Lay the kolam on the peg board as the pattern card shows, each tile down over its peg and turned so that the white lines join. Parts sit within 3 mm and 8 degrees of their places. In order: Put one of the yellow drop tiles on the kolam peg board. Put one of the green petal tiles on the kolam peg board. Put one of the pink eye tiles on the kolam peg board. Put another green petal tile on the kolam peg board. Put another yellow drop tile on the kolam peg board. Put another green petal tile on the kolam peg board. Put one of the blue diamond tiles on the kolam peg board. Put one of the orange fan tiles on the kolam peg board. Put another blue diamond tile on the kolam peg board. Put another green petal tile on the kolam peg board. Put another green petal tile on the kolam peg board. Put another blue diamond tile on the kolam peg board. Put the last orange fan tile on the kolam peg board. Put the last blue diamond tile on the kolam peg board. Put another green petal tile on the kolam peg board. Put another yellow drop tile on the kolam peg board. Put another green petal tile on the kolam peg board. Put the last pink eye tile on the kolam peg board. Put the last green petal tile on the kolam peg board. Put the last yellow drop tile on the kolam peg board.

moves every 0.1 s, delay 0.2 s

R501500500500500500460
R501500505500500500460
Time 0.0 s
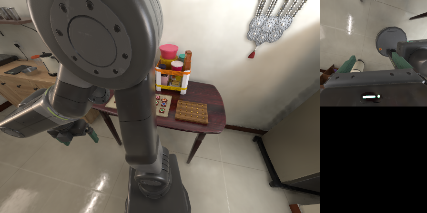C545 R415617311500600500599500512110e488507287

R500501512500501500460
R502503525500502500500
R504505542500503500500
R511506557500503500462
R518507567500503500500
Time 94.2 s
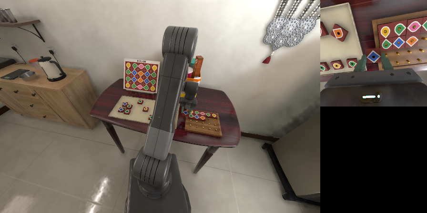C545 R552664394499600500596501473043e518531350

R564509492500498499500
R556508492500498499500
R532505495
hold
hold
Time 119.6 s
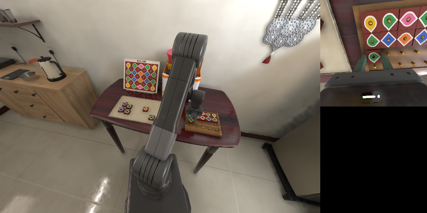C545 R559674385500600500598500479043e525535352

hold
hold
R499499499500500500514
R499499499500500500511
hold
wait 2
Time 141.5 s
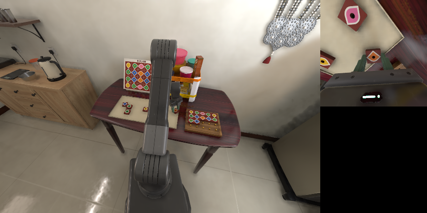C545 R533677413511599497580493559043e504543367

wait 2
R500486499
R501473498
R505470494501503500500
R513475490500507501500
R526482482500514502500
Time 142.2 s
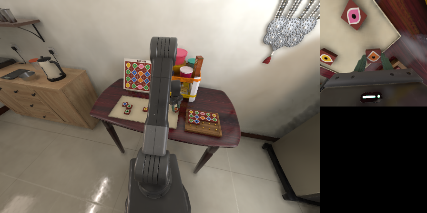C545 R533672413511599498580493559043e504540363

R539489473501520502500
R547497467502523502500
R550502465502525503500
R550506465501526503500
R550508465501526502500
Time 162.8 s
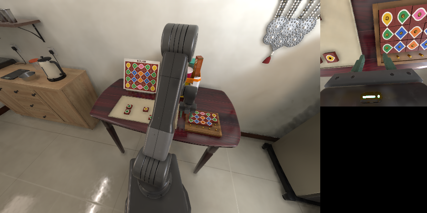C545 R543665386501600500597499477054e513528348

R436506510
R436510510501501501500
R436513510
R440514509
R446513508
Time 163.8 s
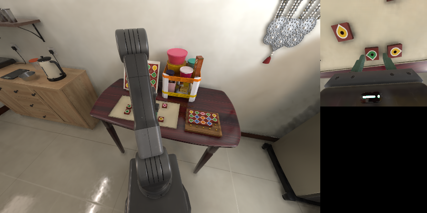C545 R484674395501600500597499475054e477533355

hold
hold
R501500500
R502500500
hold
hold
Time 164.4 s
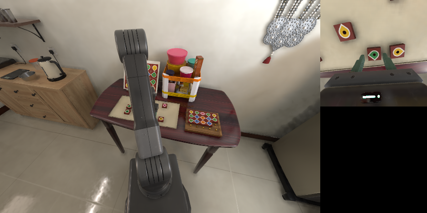C545 R483675395500600500597500475054e476533355

hold
R500504499
R501508498
R501508498
R500506499
hold
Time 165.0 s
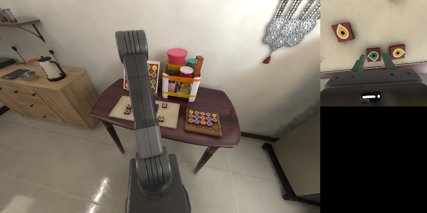C545 R483677395500600500597500475054e476534356

hold
R500499499500500500480
hold
hold
hold
hold
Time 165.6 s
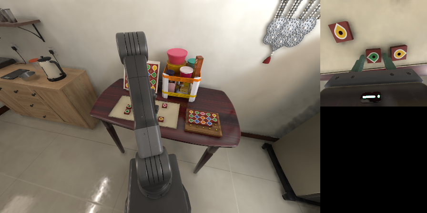C545 R483678395500600500597500475054e476535358

hold
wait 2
R501485500
R502472499
R508469497
R518474496
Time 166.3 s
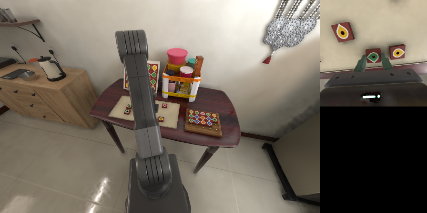C545 R483674395500600500597500475043e476534356

R535481494
R550488491500499500500
R560494489
R564498489
R566500488
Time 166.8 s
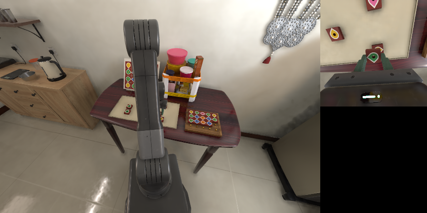C545 R501664392499600500597501476043e487526347

R567500488
R567500488500499499500
R566500488
R566499488
R566499489
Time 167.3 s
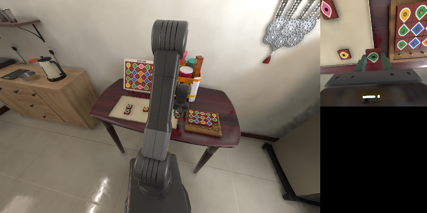C545 R537664386499600500597501477043e507526346

R566502489500499499500
R567504489
R567506488
R565508488
R562509489500499499500
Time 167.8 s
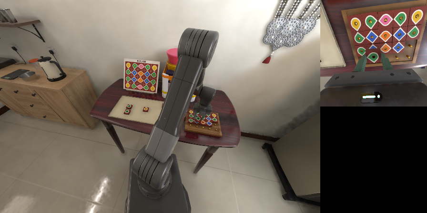C545 R573665380499600500597501478043e529531345

R555508491
R540506493
R524504495
R510502497
hold
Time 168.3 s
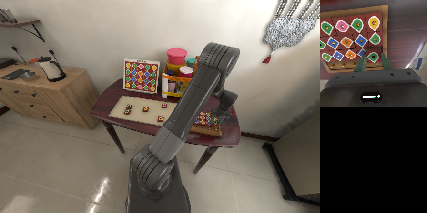C545 R601669376499600500598501478043e547541344

hold
R499499500
hold
R499499500
R498499500
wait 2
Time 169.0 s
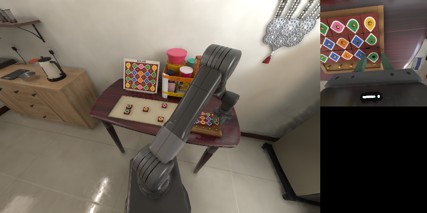C545 R603669375500600500598500478043e549542344

hold
R499500499
R499502499
R499504499
R500504499
R499504499
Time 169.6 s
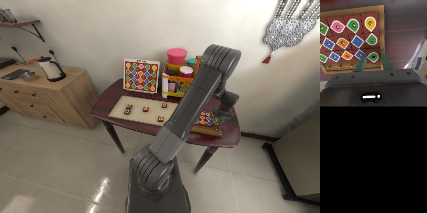C545 R602670376500600500598500478043e549542344

R499505500
R499505500
R499505500
hold
hold
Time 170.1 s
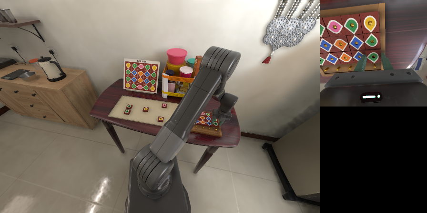C545 R602673376500600500598500478043e550544345

R499499499
hold
hold
hold
R499499499500500500515
R499499499500500500511
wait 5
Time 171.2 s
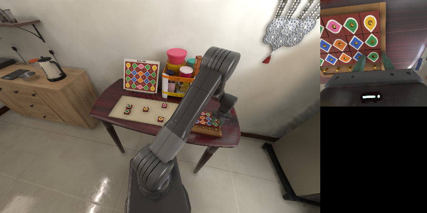C545 R602674376500600500598500478054e550545345

R500499500
hold
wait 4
R499499498
hold
hold
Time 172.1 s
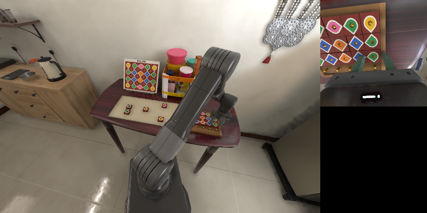C545 R602674376500600500598500478054e550545345

R498491500
R494483500500502500500
R482481502500508500500
R468485504500514500500
R454489506500519500500
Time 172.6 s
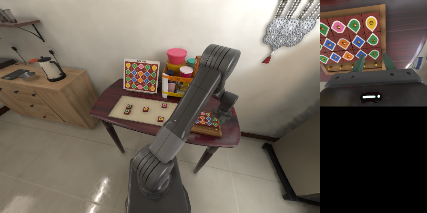C545 R600669376500600500597500476054e548542344

R445493508500523500500
R441496509500525500500
R441498508500525500500
R440499508500525500500
R440500509500526500500
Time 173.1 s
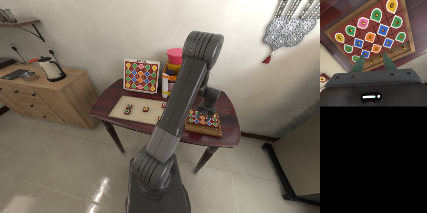C545 R573665380500600500580500439054e533533345

R440500509501526501500
R440500508501526501500
R440502508500526501500
R440505508500526501500
R440509509500526500500
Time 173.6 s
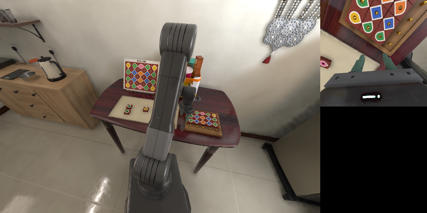C545 R541666385500600500542500409054e514528347

R441512509500525500500
R444514508501524501500
R450513507501522501500
R464511505500516501500
R478507504500510501500
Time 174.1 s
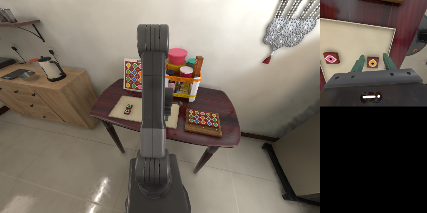C545 R510672390501600500496500400054e495529352

R490503501
R497501500
hold
hold
hold
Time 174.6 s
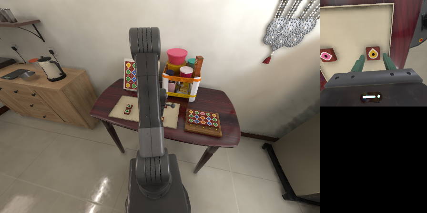C545 R501675391500600500483500401054e488532355

hold
R501499499
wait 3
R500504499
R500508499
R500508500
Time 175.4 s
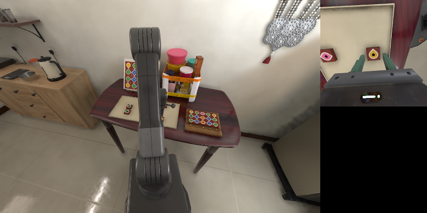C545 R501675391500600500483500401054e488532355

R500506500
R500503499
hold
hold
R500499499500500500480
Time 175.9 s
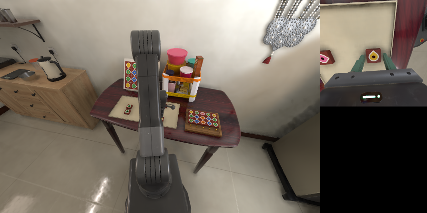C545 R501678391500600500483500401054e488534358

hold
hold
hold
hold
hold
hold
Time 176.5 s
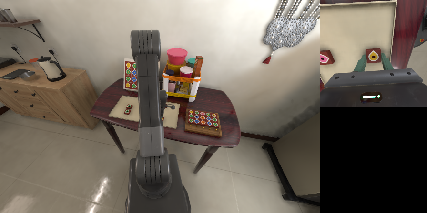C545 R501678391500600500483500401043e488534358

hold
R500485499
R501472499
R506469497501496500500
R513474495500490500500
R525482492500480500500
R536489488500471499500
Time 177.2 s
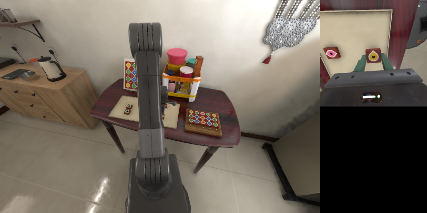C545 R503668391500600500488500401043e489528351

R543494486500466499500
R546498484500464500500
R548501484500462500500
R548503484500461499500
R547506484500462499500
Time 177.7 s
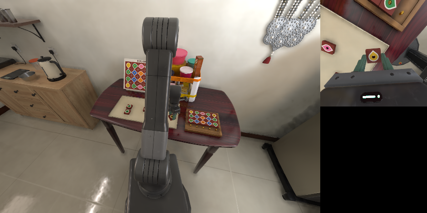C545 R525664384499600500545501411043e501524345

R547508484500462499500
R544509485500464499500
R540508487500468499500
R529507490500476499500
R517504494500485499500
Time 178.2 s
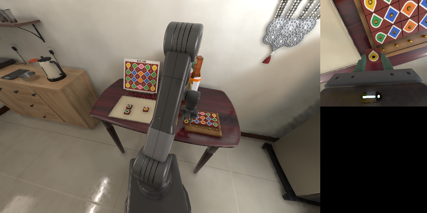C545 R550668376499600500592501461043e517527345

R507501497
hold
R499500499500500500500
hold
hold
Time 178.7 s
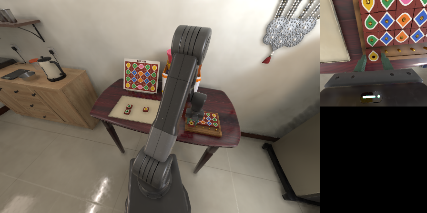C545 R557669374500600500598500479043e523529345

hold
hold
R498499499
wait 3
R499500500
R499502500
R499504499
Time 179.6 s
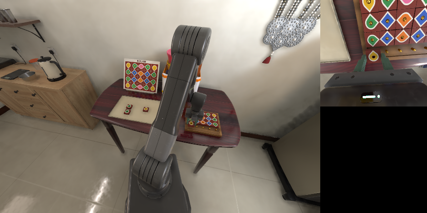C545 R556669374500600500598500479043e523529345

R499505499
R500505499
R500505500
R499506499
R499505499
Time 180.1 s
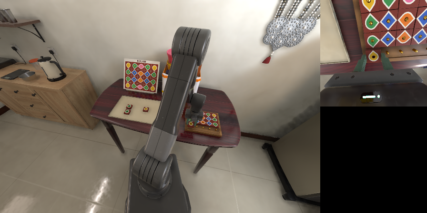C545 R556672374500600500598500479043e524530347

R499505499
R499504499
hold
hold
R499499499500499500514
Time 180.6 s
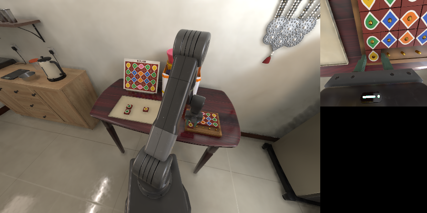C545 R556675374500600500598500479043e525533349

R499499499500499500510
R499499499500500500500
hold
hold
hold
hold
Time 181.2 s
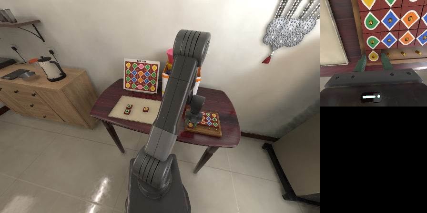C545 R556675374500600500598500479043e525533349

hold
R500499500
hold
hold
R497490499
R493482500500498500500
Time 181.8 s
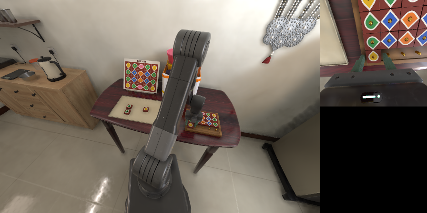C545 R556675374500600500598500479053e525533349

R480480504500493500500
R466483510500488500500
R450488514500482500500
R440492516500479500500
R436496518500477500500
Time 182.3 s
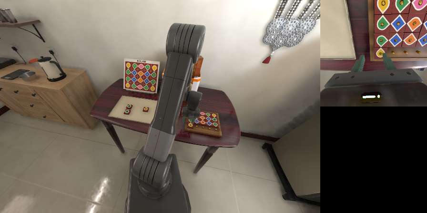C545 R548667377500600500599500489053e517527345

R434499519500476500500
R434500519500476501500
R434500518500477501500
R434499518501477501500
R434499519501476501500
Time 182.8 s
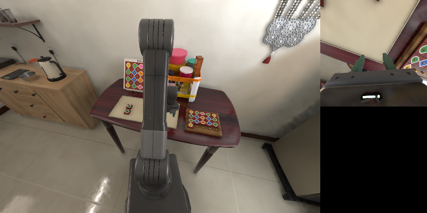C545 R514665387501600499595500532053e496525347

R434500519500476501500
R434501519500476501500
R435503519500476501500
R435505519500477501500
R434509519500477501500
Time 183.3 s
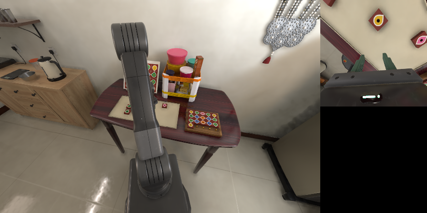C545 R478666397500600500572500570053e475528348

R435513518500477501500
R439514517501478501500
R446514516501480501500
R461511512500485501500
R476507507500491500500
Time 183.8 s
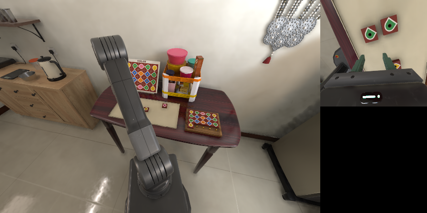C545 R443671407500600500535500594053e456538352

R490503503
R498500500500499501500
R501499500
hold
R501500499
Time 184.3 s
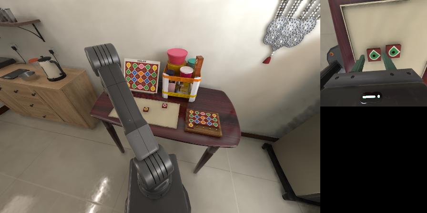C545 R431675411500600499520500598053e449544355

R502504499
R502508499
R502508500
R501506500
hold
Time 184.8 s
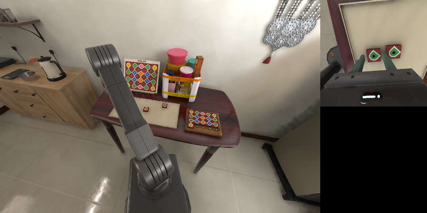C545 R431677411500600499520501598053e448546356

hold
R501499499501500500480
hold
hold
hold
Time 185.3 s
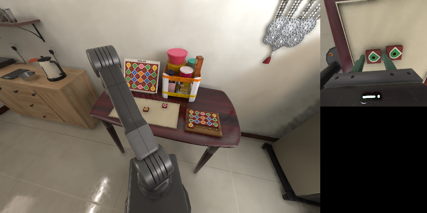C545 R431679411500600500520500598053e448547356

hold
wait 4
R501499499
R502499499
hold
hold
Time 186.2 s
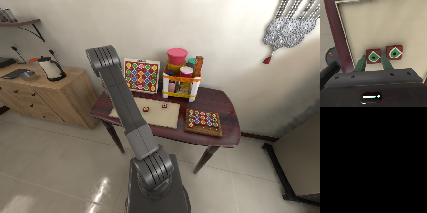C545 R431679411500600500520500598043e448547356

hold
R501484499
R502471499
R509468497500502500500
R517474495499505500500
